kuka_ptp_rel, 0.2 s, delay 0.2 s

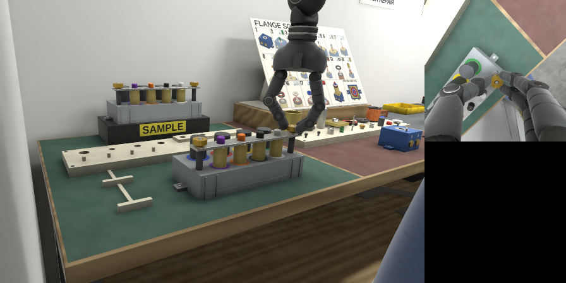R joints 128 34 -118 136 -64 17 -30, 533 -128 121, 0 0 -100, -79 -62 0, 15, tips 0 -19 176, 15 17 177, -15 19 178. Torso joints 605. Base. Camera 55 386 268, 81 -51 -28, -52 -85 4

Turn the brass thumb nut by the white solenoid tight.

PTP_REL {A1 -0.30, A2 0.21, A3 0.41, A4 -0.09, A5 -0.44, A6 0.14, A7 20.24}
GRIP(0.6)
